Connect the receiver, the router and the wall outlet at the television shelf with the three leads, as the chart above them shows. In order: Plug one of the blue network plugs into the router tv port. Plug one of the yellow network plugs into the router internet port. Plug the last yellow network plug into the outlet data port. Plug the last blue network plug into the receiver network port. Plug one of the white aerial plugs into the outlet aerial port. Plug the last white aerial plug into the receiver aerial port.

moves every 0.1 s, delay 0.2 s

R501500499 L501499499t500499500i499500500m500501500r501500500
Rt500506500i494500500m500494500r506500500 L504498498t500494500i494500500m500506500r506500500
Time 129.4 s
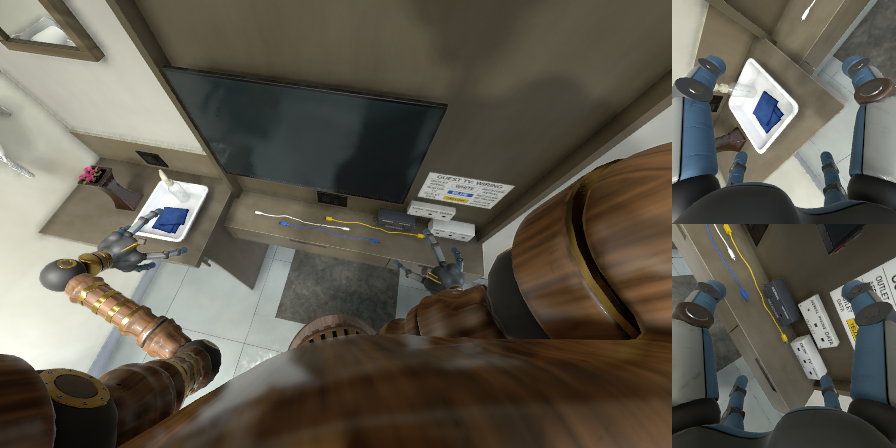C563 R585718325485556582598495521195t500390679i609500679m500609679r391500679e500655235 L338709339512574566593514467195t500610679i610500679m500390679r390500679e419671241

R501498500t500512500i489500500m500489500r511500500 L508496496t500488500i488500500m500512500r512500500
Ri489500500m500489500r511500500 L516494492t500489500i488500500m500512500r512500500
R500498499t500509500i489500500m500489500r511500500 L524491487t500491500i489500500m500511500r511500500
Rt500506500i489500500m500489500r511500500 L529489485t500494500i489500500m500511500r511500500
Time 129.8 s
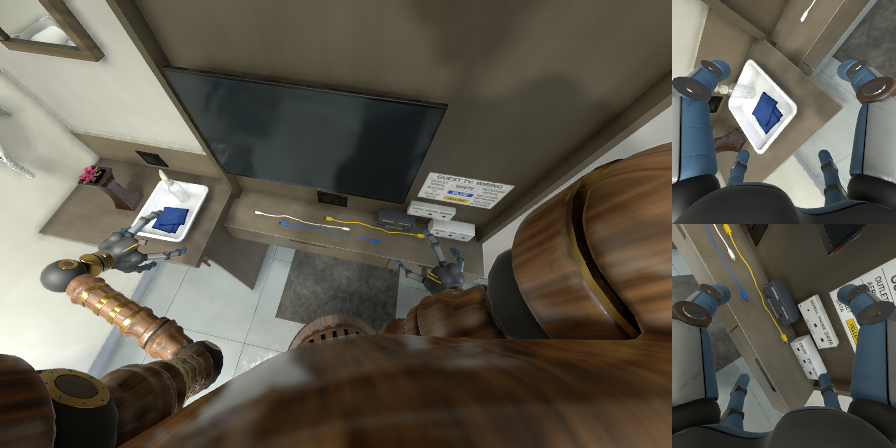C563 R585718325485556582598495521179t500401679i599500679m500599679r401500679e500655235 L341708337512574566593514467178t500599679i599500679m500401679r401500679e423672239

R501499499t500505500i489500500m500489500r511500500 L530489485t500495500i489500500m500511500r511500500
Rt500505500i489500500m500489500r511500500 L525492488t500495500i489500500m500511500r511500500
Rt500507500i489500500m500489500r511500500 L517495492t500493500i489500500m500511500r511500500
Rt500508500i489500500m500489500r511500500 L509497496t500492500i489500500m500511500r511500500
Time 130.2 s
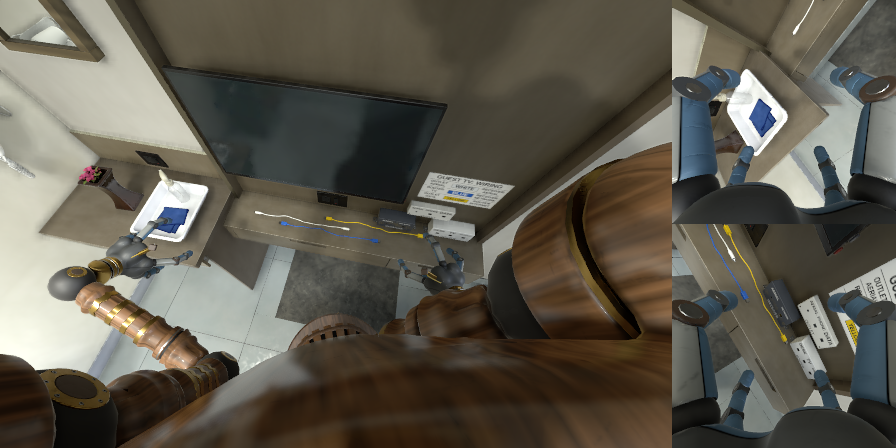C563 R584717325485556582598495521159t500408679i587500679m500587679r413500679e499655235 L353704331512574566594514468158t500592679i586500679m500414679r414500679e433674233

Rt500508500i489500500m500489500r511500500 Lt500491500i488500500m500512500r512500500
Rt500508500i489500500m500489500r511500500 Lt500491500i488500500m500512500r512500500
Rt500509500i489500500m500489500r511500500 Lt500491500i488500500m500512500r512500500
Rt500509500i488500500m500488500r512500500 Lt500491500i488500500m500512500r512500500
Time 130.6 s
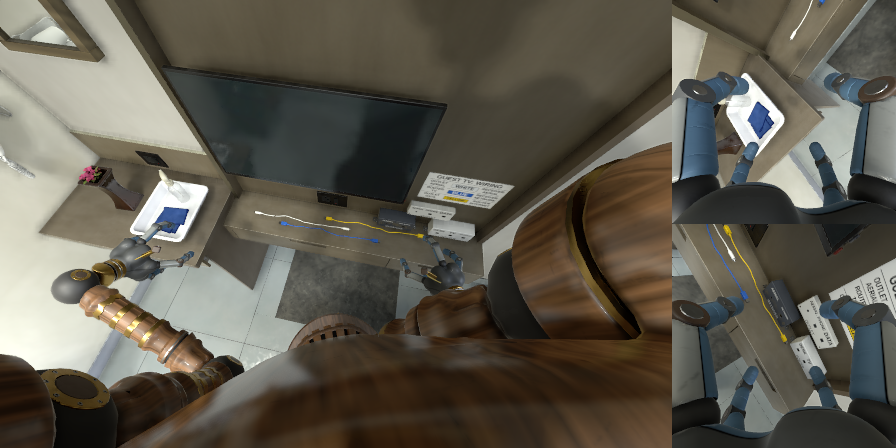C563 R584717325485556582598495521137t500418679i574500679m500574679r426500679e499655235 L355703330512574566594514467135t500581679i573500679m500427679r427500679e434674232

Rt500509500i488500500m500488500r512500500 Lt500491500i488500500m500512500r512500500
Rt500509500i488500500m500488500r512500500 L502498499t500491500i488500500m500512500r512500500
R502500499t500511500i487500500m500487500r513500500 L503498498t500489500i488500500m500512500r512500500
Rt500512500i487500500m500487500r513500500 Lt500488500i488500500m500512500r512500500
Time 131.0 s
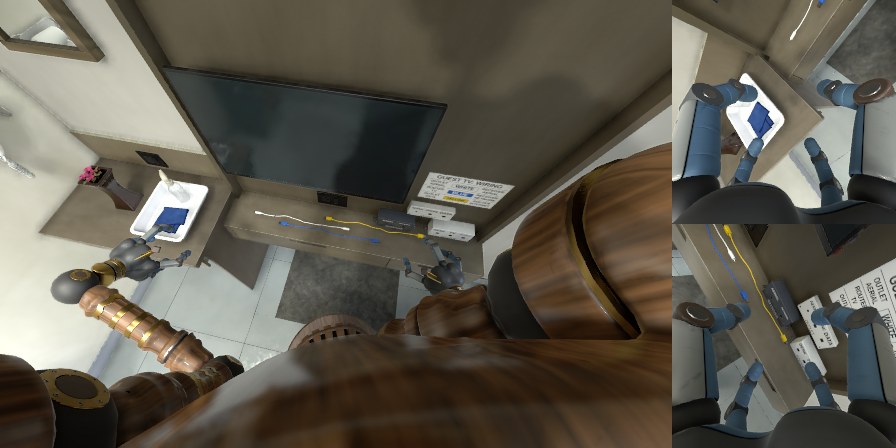C563 R584717325485556582598495521109t500430679i559500679m500559679r441500679e499655235 L355703330513574566593514467106t500569679i557500679m500443679r443500679e434674232

R502500499t500512500i487500500m500487500r513500500 Lt500488500i487500500m500513500r513500500
Rt500513500i487500500m500487500r513500500 Lt500487500i487500500m500513500r513500500
Rt500513500i487500500m500487500r513500500 Lt500487500i487500500m500513500r513500500
Rt500513499i487500499m500487499r513500499 Lt500487500i487500500m500513500r513500500
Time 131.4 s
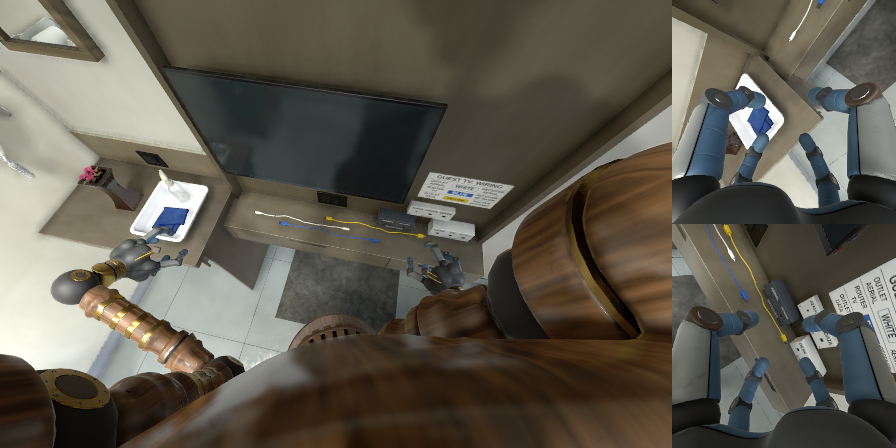C563 R585717325485556582598495521078t500446679i543500679m500543679r457500679e499655235 L355703330513574566594514467076t500553679i543500679m500457679r457500679e435674232

Rt500513499i487500499m500487499r513500499 Lt500487500i487500500m500513500r513500500 B498498495
Rt500513500i494500500m500494500r506500500 Lt500487499i487500499m500513499r513500499 B495493483
Rt500512500i495500500m500495500r505500500 Lt500487499i486500499m500514499r514500499 B490487468
Rt500511500 Lt500487500i487500500m500513500r513500500 B485481454
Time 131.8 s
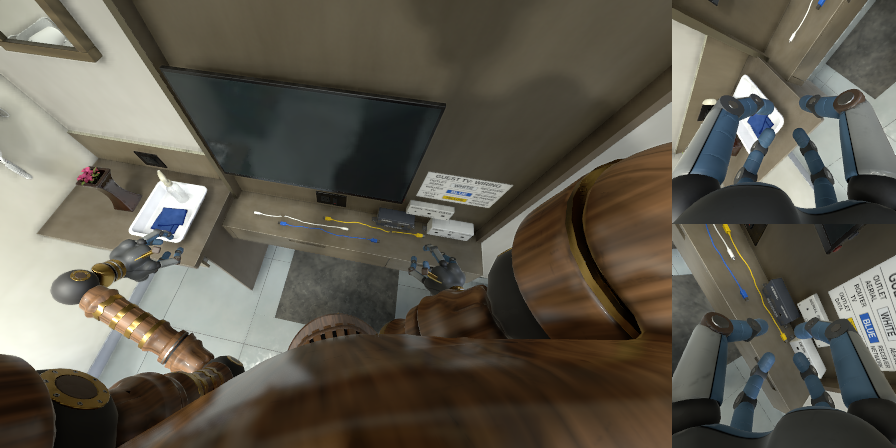C563 R585717325486556582598495521051t500460679i531500679m500531679r469500679e501655235 L356703330513574567594513467049t500539679i530500679m500470679r470500679e436674232

Rt500504498i489500496m500489496r511500496 Lt500489500i488500500m500512500r512500500 B481477443
Rt500499500i499500500m500499500r501500500 Lt500489501i494500500m500506500r506500500 B478474436
Rt500503499i496500498m500496498r504500498 Lt500488500i494500499m500506499r506500499 B477472432
Rt500514495i485500492m500485492r515500492 Lt500490500i498500499m500503499r503500499 B477472430
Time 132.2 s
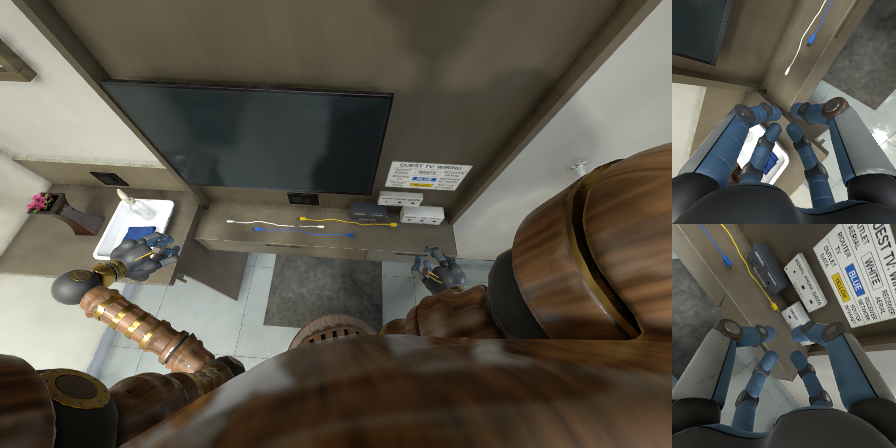C563 R585717324485556582598495521037t500468678i525500677m500525677r475500677e500655235 L356703329513574566593514467021t500524679i516500679m500484679r484500679e435674231

Rt500524488i471500482m500471482r529500482 Lt500491494i483500491m500517491r517500491 B478474433
Rt500498502i506500503m500506503r494500503 Lt500497500i499500500m500501500r501500500 B480477439
Rt500490506 Lt500494497i492500495m500508495r508500495 B483480449
Lt500493498i493499496m500508496r508499496 B487485461
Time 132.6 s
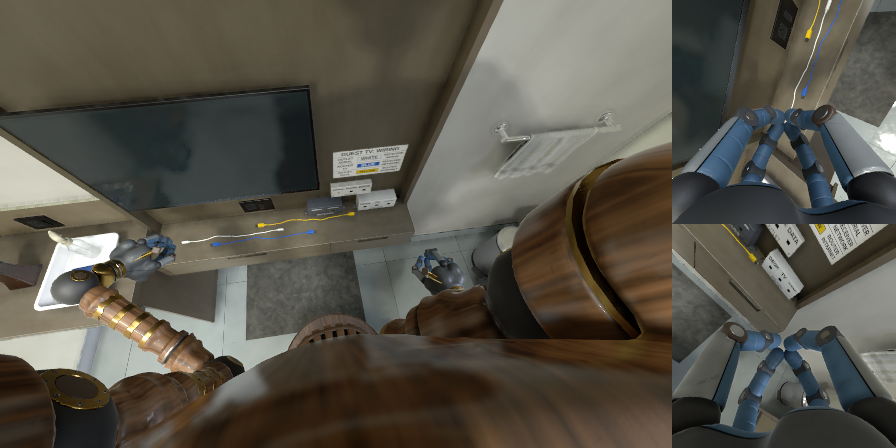C563 R584717325485556582598495521016t500480674i515499672m500515673r485499672e497655235 L355703330512574566593514467007t500515678i511501678m500488678r489501678e432674231

Lt500499501i501499501m500499501r499499501 B492490475
Lt500499500i499499500m500501500r501499500
Lt500500501i502500501m500499501r498500501
hold
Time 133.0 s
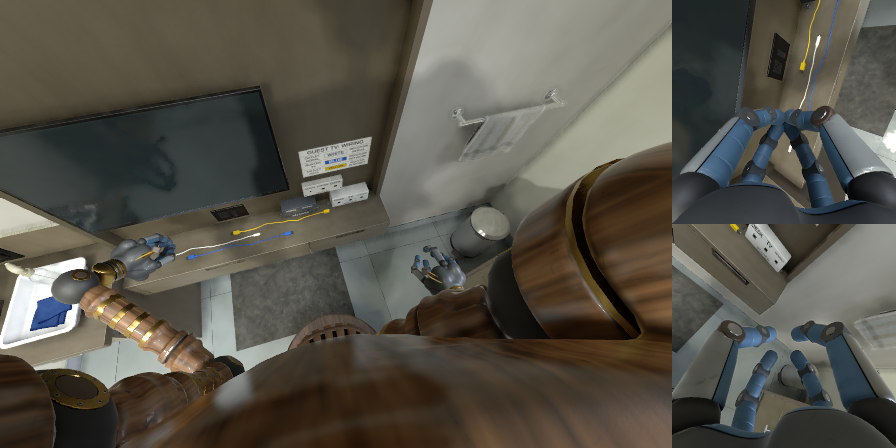C563 R584717325485555582598495521037t500471679i528500679m500528679r472500679e498655236 L355702330512574566593514467007t500514679i512500678m500487679r488500678e433674233

hold
L502498499
hold
hold
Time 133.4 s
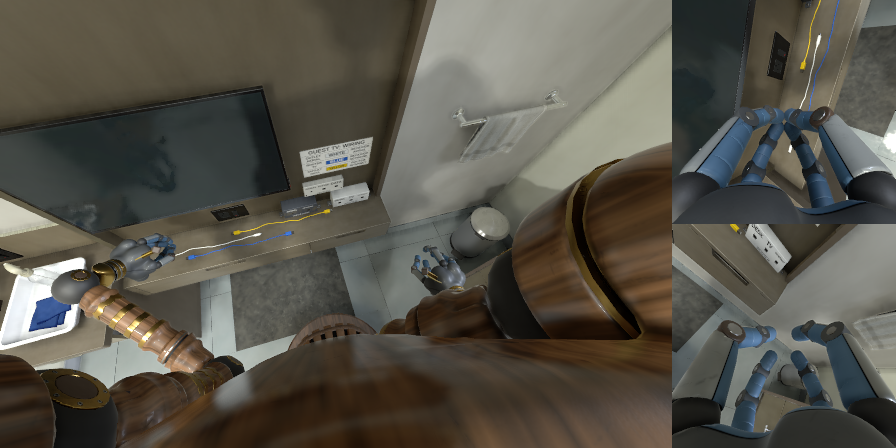C563 R585717325485556582598495521038t500471679i529500679m500528679r472500679e500655235 L356703330513574566594514467007t500514679i513500679m500487679r487500679e435674232

hold
hold
hold
R501501499 L501500499
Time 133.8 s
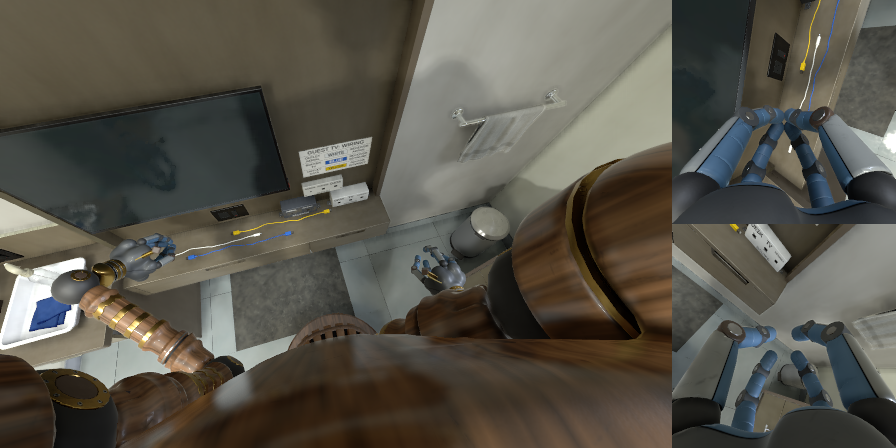C563 R585717325485556582598495521038t500471679i529500679m500528679r472500679e499655235 L355703330512574566593514467007t500514679i513500679m500487679r487500679e434674232

R502504499e500505500 L502503499e500504500
R502509499e500510500 L502508499e500510500
R501514499e500515500 L502513499e500515500
R501518500e500518500 L501517500e499518500
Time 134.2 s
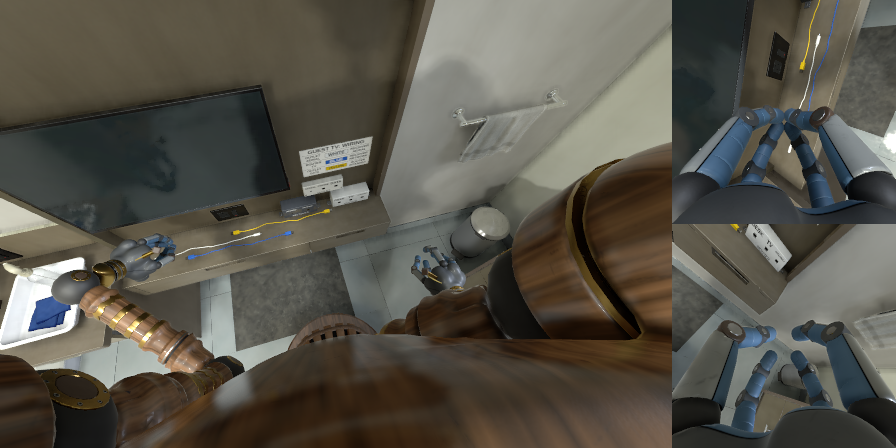C563 R585717325485556582598495521038t500471679i529500679m500528679r472500679e499655235 L355703330513574566593514467007t500514679i513500679m500487679r487500679e435674232

R501522500e500520500 L501521500e500520500
R501525499e501521500 L501524499e501520500
R501524499e501521500 L501523498e501520500
R501521499e500520500 L502520499e500520500
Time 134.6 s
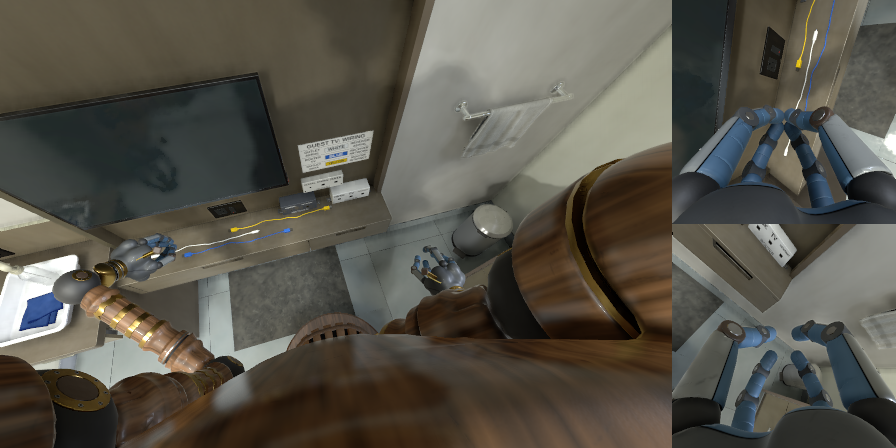C563 R585719325485556582598495521038t500471679i529500679m500528679r472500679e500654235 L355705330513574566593514467007t500514679i513500679m500487679r487500679e435673232

R501520499e500520500 L501518500e499520500
R501520499e500520500 L501519500e499520500
R501519500e500520500 L501518499e500520500
R501519500e500520500 L501518499e500520500
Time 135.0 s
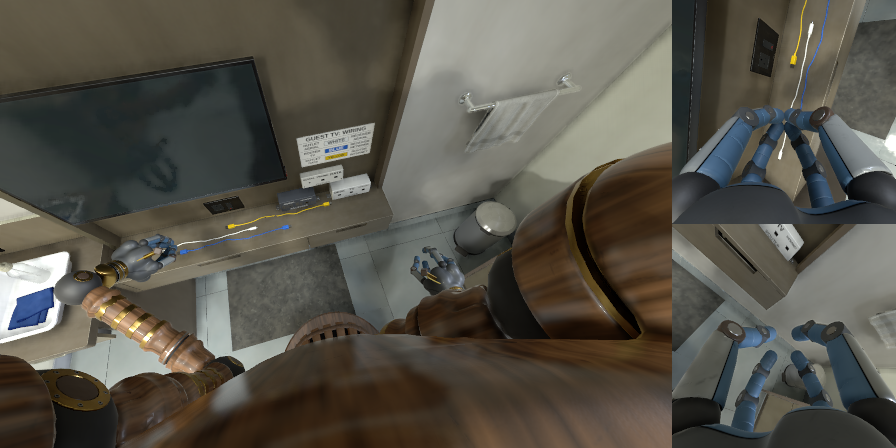C563 R585719325485556582598495521038t500471679i529500679m500528679r472500679e500654235 L355705330513574566593514467007t500514679i513500679m500487679r487500679e435673232

R501519499e500520500 L501518499e500520501
R502520499e500520500 L501519499e500520501
R502520499e500520500 L501519499e500520500
R501520500e500520500 L502519500e500520500
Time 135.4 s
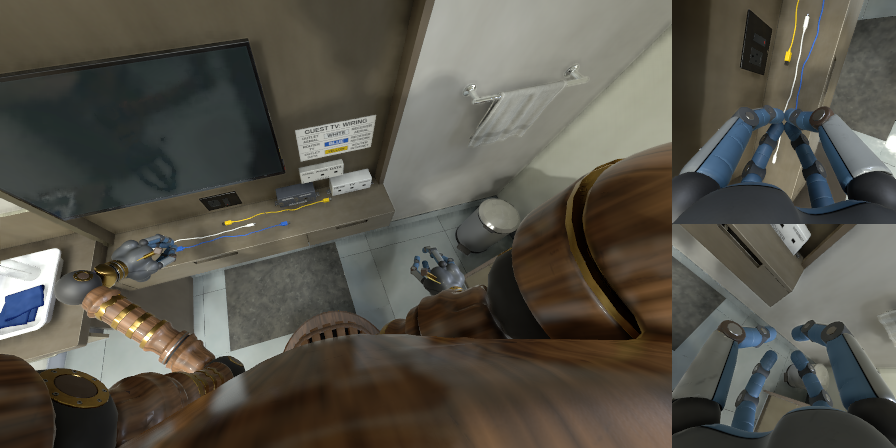C563 R585719325485556582598495521038t500471679i529500679m500528679r472500679e500655235 L355705330512574566594514467007t500514679i513500679m500487679r487500679e435674232

R501519500e500520500 L501518500e499520500
R501520499e500520500 L501519499e499520500
R501520499e500520500 L501519500e500520500
R501519499e499520500 L501518499e500520500
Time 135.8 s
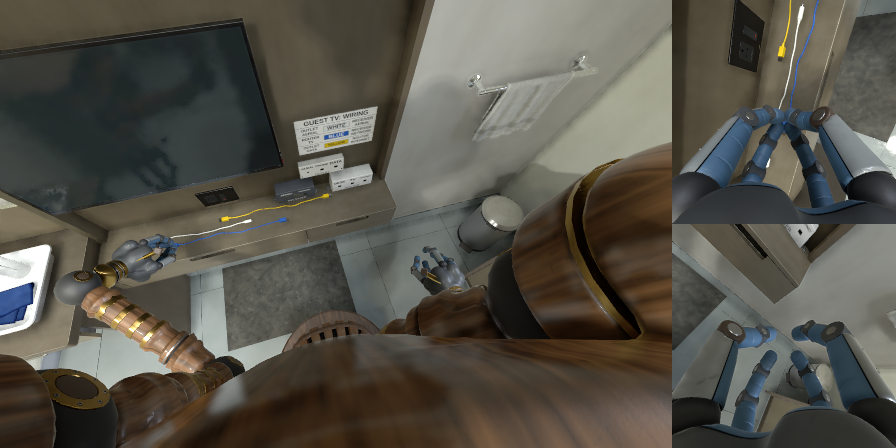C563 R585719325485556582598495521038t500471679i529500679m500528679r472500679e500655235 L355705330513574566593514467007t500514679i513500679m500487679r487500679e435674232

R501520500e500520500 L501518499e500520500
R501520500e500520500 L502518500e500520500
R501519499e500520500 L501518500e500520500
R501519499e499520500 L501519499e500520500
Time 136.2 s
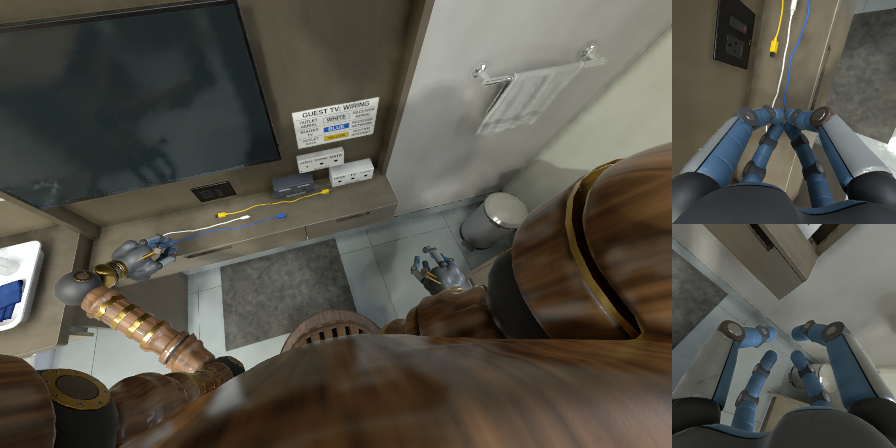C563 R585719325485556582598495521038t500471679i529500679m500528679r472500679e500655235 L355704330513574566594514467007t500514679i513500679m500487679r487500679e435674232

R501520499e500520500 L501519499e500520500
R501520500e500520500 L501518499e500520500
R501517500e499520500 L501515499e499520501
R501512499e498518500 L501511500e499518501
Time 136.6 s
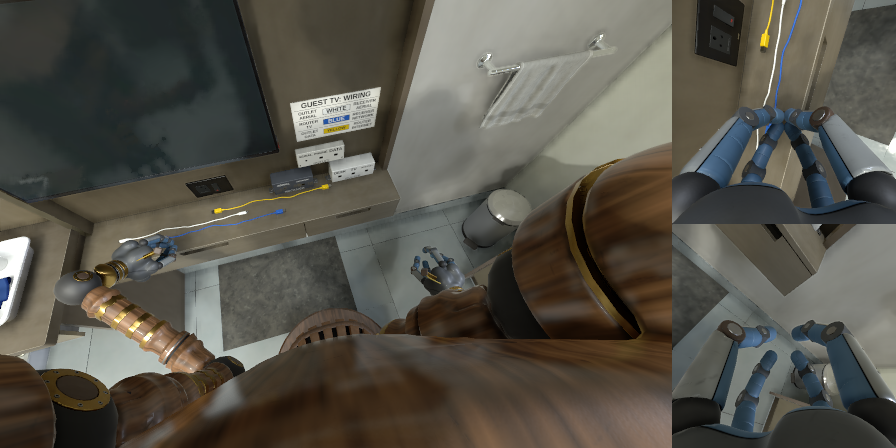C563 R585719325485556582598495521038t500471679i529500679m500528679r472500679e500655235 L355704330513574566593514467007t500514679i513500679m500487679r487500679e435674232

R501507499e499511500 L501507500e499511501
hold
hold
hold
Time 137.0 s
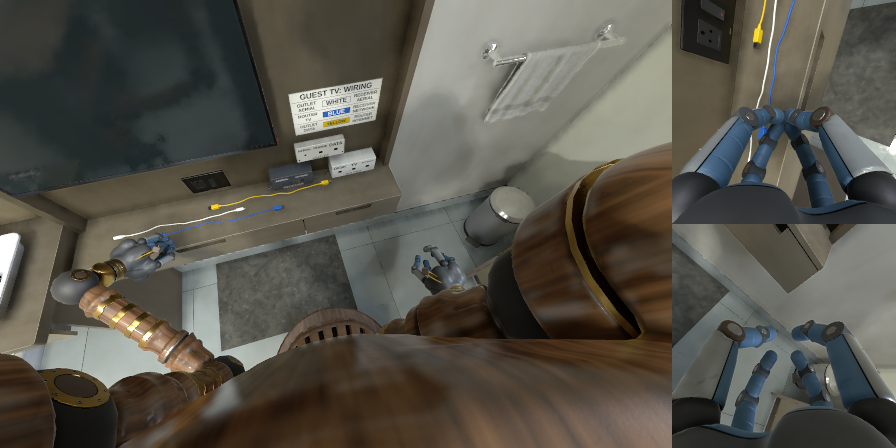C563 R585717325485556582598495521038t500471679i529500679m500528679r472500679e499655235 L355703330512574566594514467007t500514679i513500679m500487679r487500679e435674232

hold
L501499500
L502497501500502501500
L503495504501505502500
L504492508502508503500
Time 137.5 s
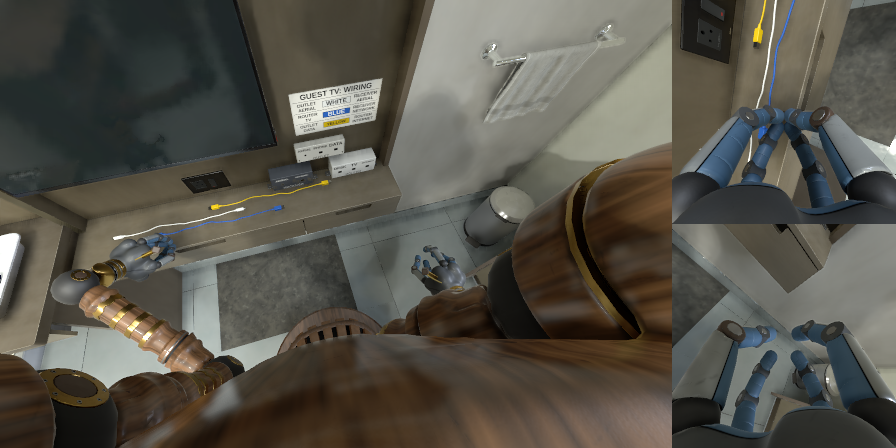C563 R585717325485556582598495521038t500471679i529500679m500528679r472500679e499655235 L356702330513574566593515465007t500514679i513500679m500487679r487500679e434674232

L504488512502512504500
L505486516502515505500
L506486518503516505500
L507489518503517505500
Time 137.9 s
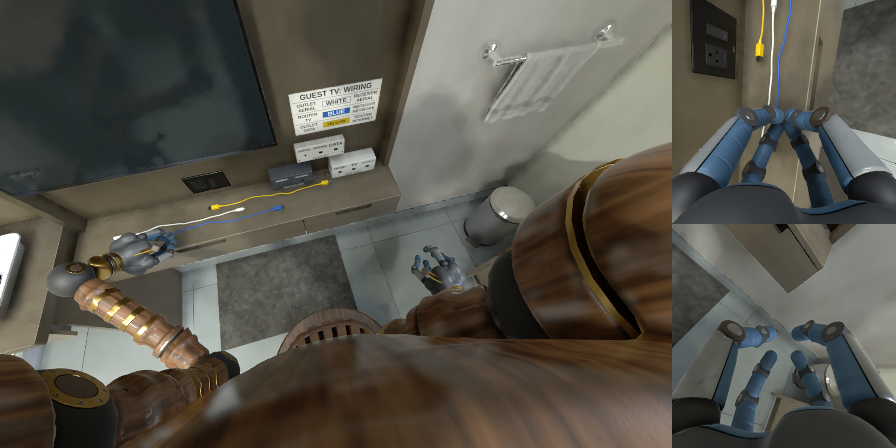C563 R585717325485556582598495521038t500471679i529500679m500528679r472500679e499655235 L358697337521573565583522449007t500514679i513500679m500487679r487500679e429673236

L507492519503518506500
L508495520504518506500
L508497520503517506500
L507498520503517506500
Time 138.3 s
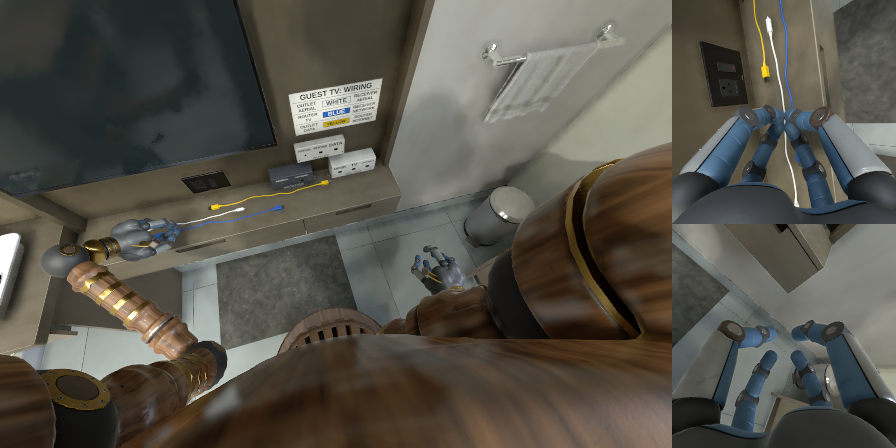C563 R585717325485556582598495521038t500471679i529500679m500528679r472500679e499655235 L361695344531572562566530432007t500514679i513500679m500487679r487500679e421671242

L508499521503517506500
L508500521503517506500
L508500521503517506500
L508501522503517506500
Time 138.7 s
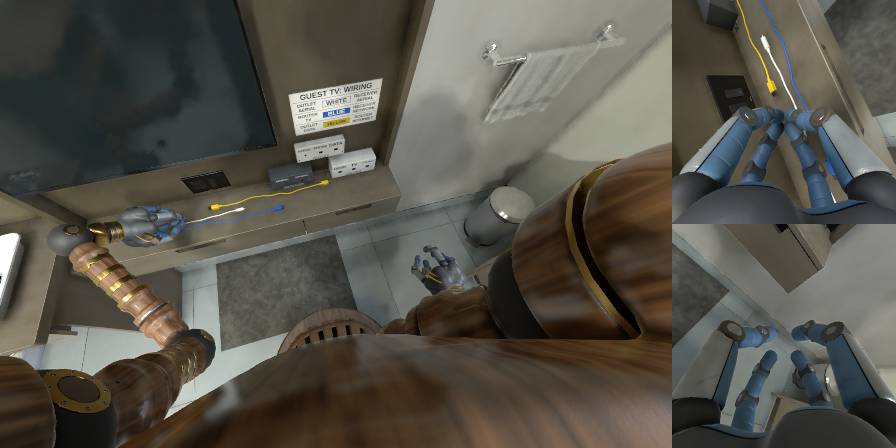C563 R585717324485556582598495521038t500471679i529500679m500528679r472500679e499655235 L364695353541572556543539419007t500514679i513500679m500487679r487500679e413669249

L508504522503516505500
L508506521503515505500
L508506518503513505500
L506503512502509504500
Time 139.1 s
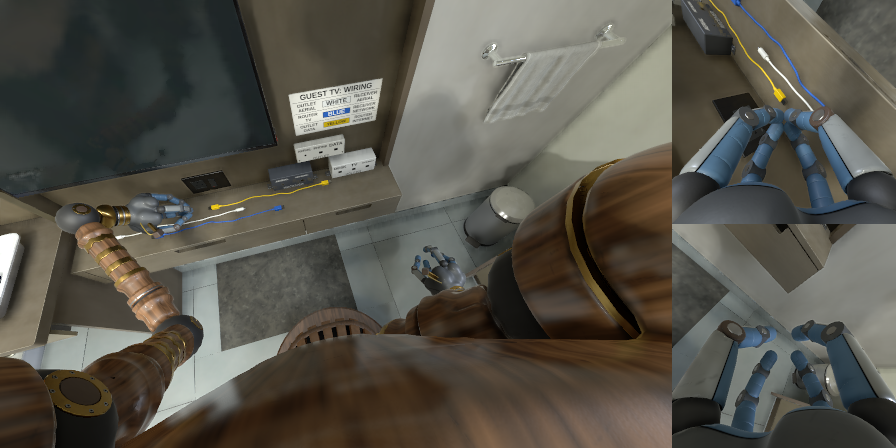C563 R585717324485556582598495521038t500471679i529500679m500528679r472500679e500655235 L368697364549574547516546412007t500514679i513500679m500487679r487500679e406665256

L504501507501505502500
L502500503501502501500
hold
hold
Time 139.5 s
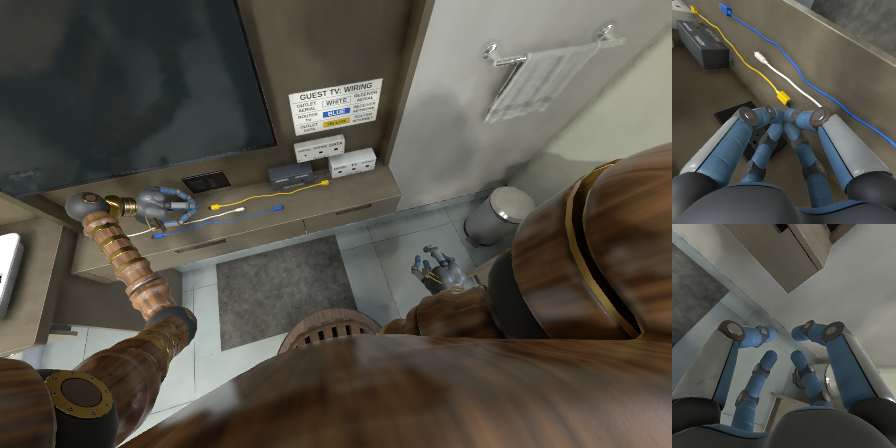C563 R585717324485556582598495521038t500471679i529500679m500528679r472500679e500655235 L369698367550574545508547412007t500514679i513500679m500487679r487500679e403663259

L505501502
L511504506
L519507512
L526509516
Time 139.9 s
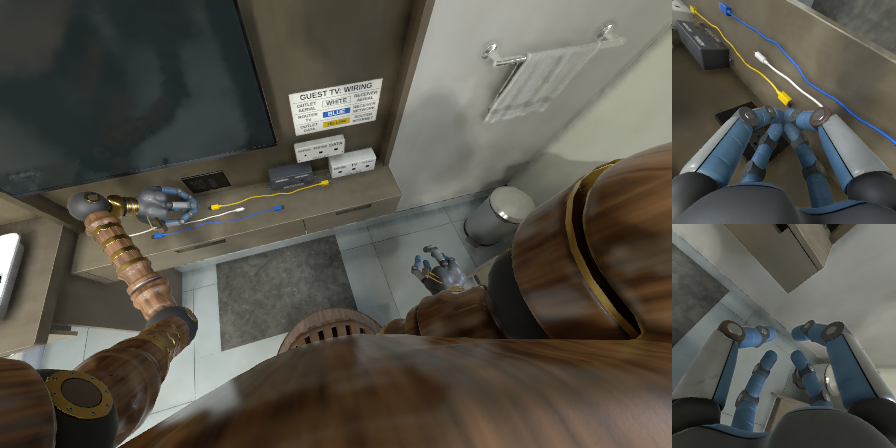C563 R585717324485556582598495521038t500471679i529500679m500528679r472500679e500655235 L371700368550574545508548412007t500514679i513500679m500487679r487500679e404663260

L530511518
L529512517
L523513513
L517513508500499500500
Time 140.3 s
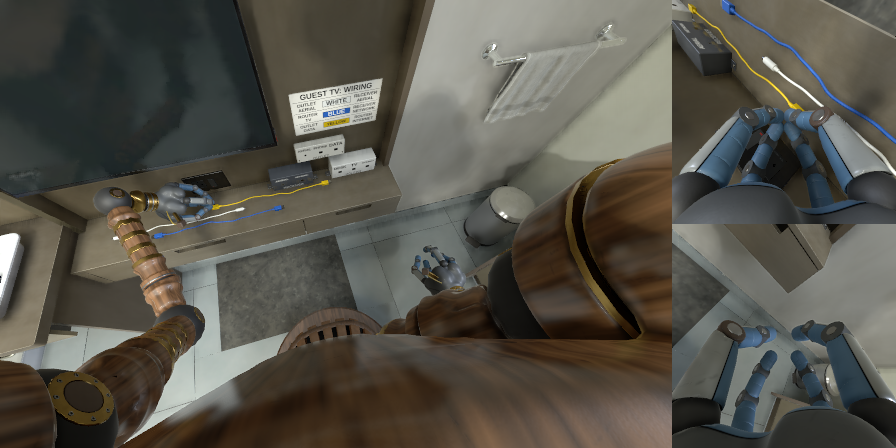C563 R585717324485556582598495521038t500471679i529500679m500528679r472500679e499655235 L383705376550574544508547412007t500514679i513500679m500487679r487500679e409664261

L509511503
L502509500
L495506498
L489504496
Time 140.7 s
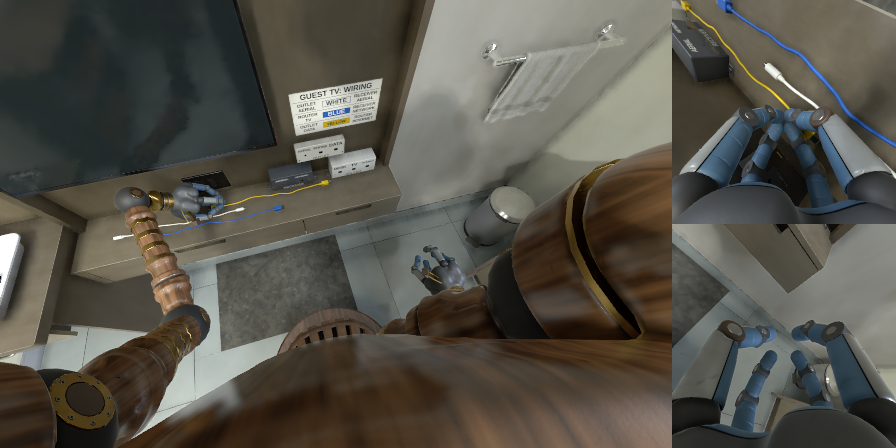C563 R585717324485556582598495521038t500471679i529500679m500528679r472500679e499655235 L387710378550574545509547412007t500514679i513500679m501487679r489499678e410665261

L480502493r495502503
R500500500 L471501491
L463501488r492503504
L459501487500501501500r491503505
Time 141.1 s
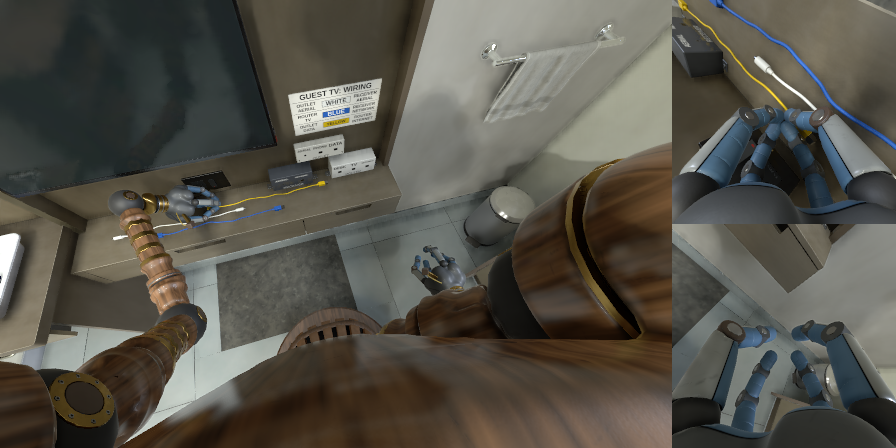C563 R585717324485556582598495521038t500471679i529500679m500528679r472500679e499655235 L379711376550574545509548412009t500514679i513500679m502485680r492498676e407663262

L457501486r490504505
L457501486499500500500r489504506
L457501486499500500500r488505506
L457501486r487505507
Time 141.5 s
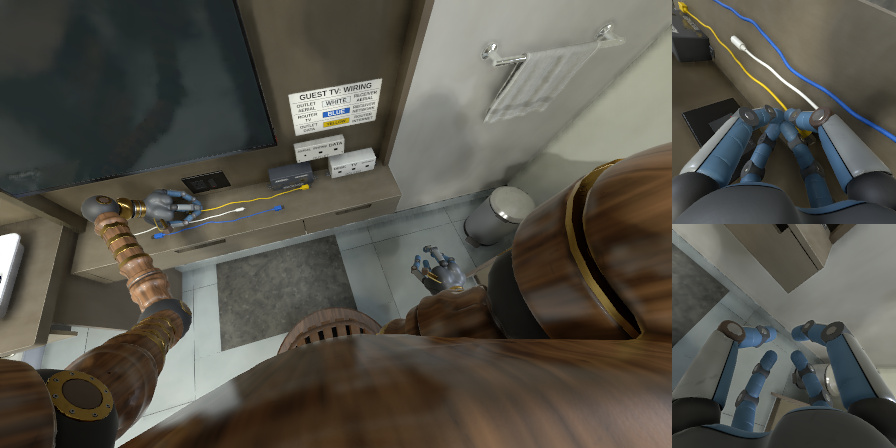C563 R585717324485556582598495521038t500471679i529500679m500528679r472500679e499655235 L361711371550574545508548413009t500514679i513500679m502485680r492498676e397659264

L457501485r486506507
L457501485499500501500r485506507
L457501486r484507507
L458501486499500501500r483507508
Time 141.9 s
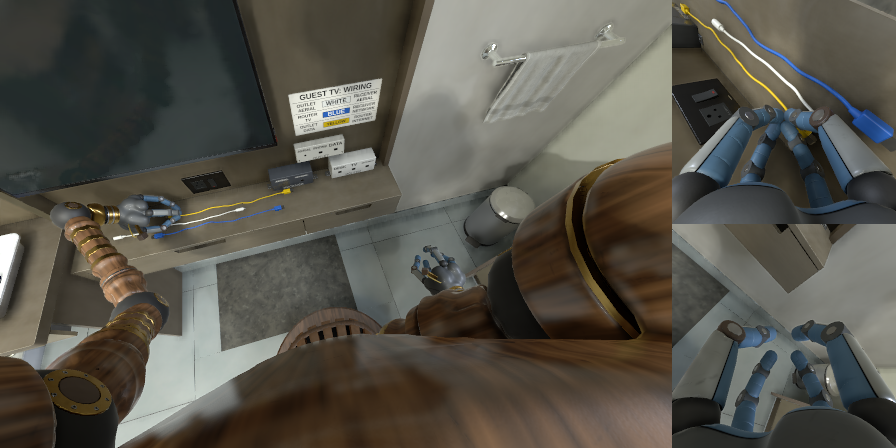C563 R585717325485556582598495521038t500471679i529500679m500528679r472500679e499655235 L340710365551574544507548413009t500514680i513500679m502485680r492498676e386652267

L466498488r482507508
L476494491499500501500t500502499i502500500m498499499r478508508
L491488495t500507499i508500500m499494499r472507507
L503482499t500512499i513500500m500487499r467506504
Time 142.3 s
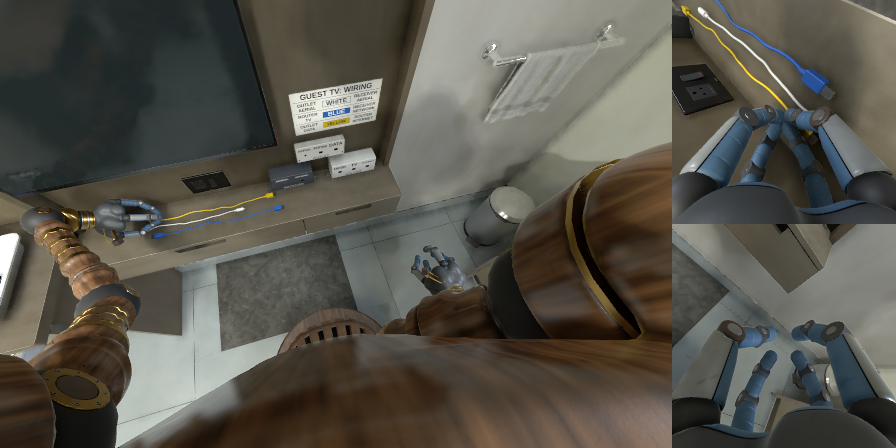C563 R585717324485556582598495521038t500471679i529500679m500528679r472500679e500655235 L328709361551574544507548412009t500514679i513500679m500486680r487500679e376643269

L508483501t500513500i514500501m500486500r470503501
L507486501r482500498
L504491500r506496497
Li502500500m500498500r515495497
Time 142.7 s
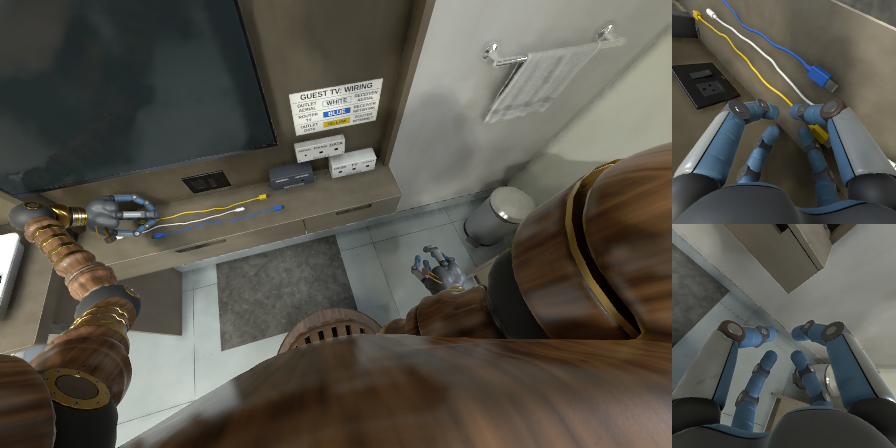C563 R585717324485556582598495521038t500471679i529500679m500528679r472500679e500655235 L330702361550575544506547412036t500528679i528500679m500472679r453505682e378645268

Lr516496498
Lr510498498
hold
R501500502501498499500
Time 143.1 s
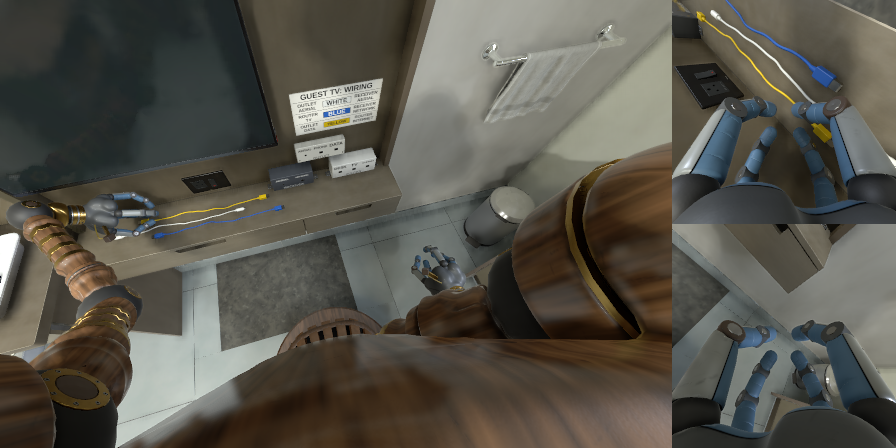C563 R585717324485556582598495521038t500471679i529500679m500528679r472500679e500655235 L330702361550575544506547412038t500529679i529500679m500471679r469501679e378645268

R502499506501496498500
R503498511502493495500
R503496517503490493500
R503495521504488492500
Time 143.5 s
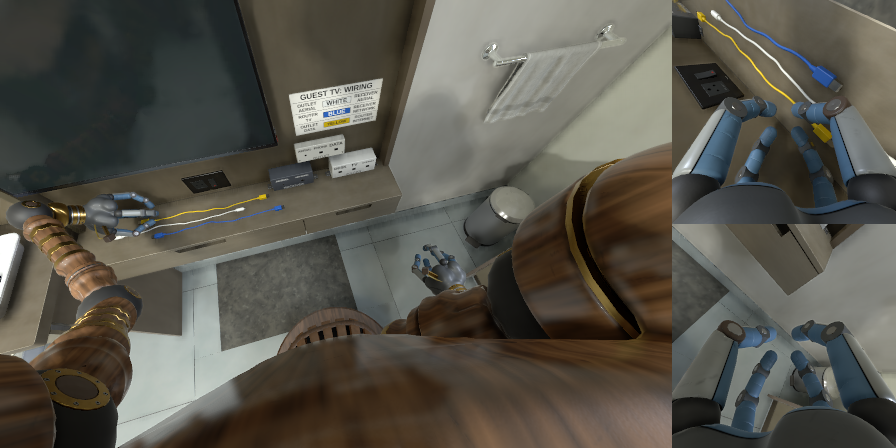C563 R585717327483555582596490527038t500471679i529500679m500528679r472500679e503656234 L330702361550574544506547412038t500529679i529500679m500471679r471501679e378645268

R503495524505486491500
R503495525505485490500
R503494525505485490500e525513507
R504494525505486490500
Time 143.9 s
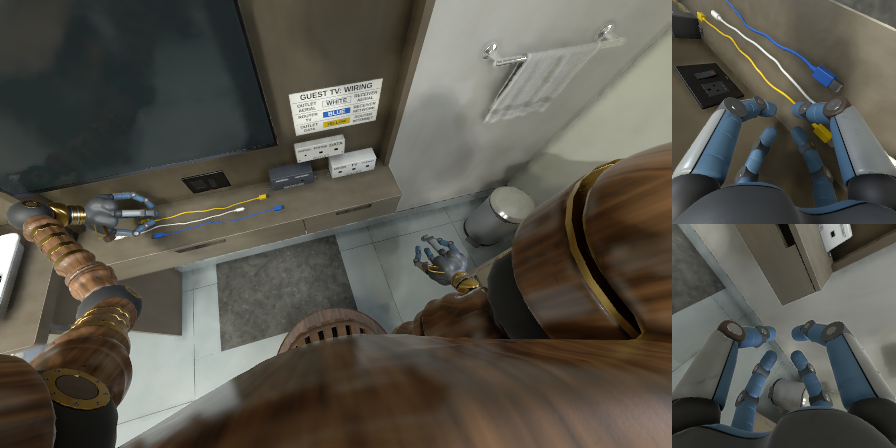C563 R586714338473552581586475545038t500471679i529500679m500529679r472500679e514662234 L330702361550575544506547412038t500529679i529500679m500471679r471501679e378645268

R504496525504486490500 L502498499
R503497526504485490500 L507497499
R504497527505485490500 L514495500
R504499528505485490500 L525492501500501500500
